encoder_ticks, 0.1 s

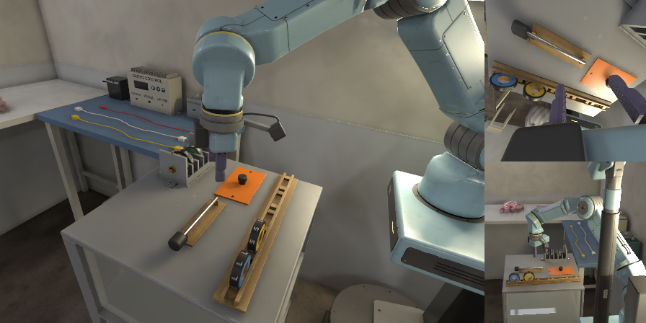R joints -30 43 15 77 -32 73 -14, 531 377 105, 0 0 -100, 65 -76 0, 60. Torso joints 514. Base. Camera 348 728 356, 33 -81 -49, -91 -42 8
1704,2537,2218,2920,1687,2874,1893,60,514,0,0,2048

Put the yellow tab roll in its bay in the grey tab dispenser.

1650,2518,2187,2955,1721,2848,2067,60,514,0,0,2048
